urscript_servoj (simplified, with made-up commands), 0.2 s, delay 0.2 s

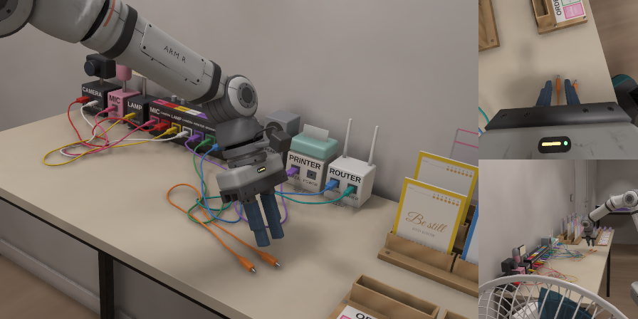R joints 45 17 105 -34 53 92, 358 -440 50, -21 -43 -88, -89 46 -1, 25. Torso joints 271. Camera -368 -555 508, 89 21 -41, 27 -96 8
servoj([0.7842, 0.3018, 1.8318, -0.5992, 0.9334, 1.6129])
rq_move(198)
set_torso([0.271])

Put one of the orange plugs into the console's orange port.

servoj([0.7819, 0.3590, 1.8261, -0.5999, 0.9379, 1.7118])
rq_move(204)
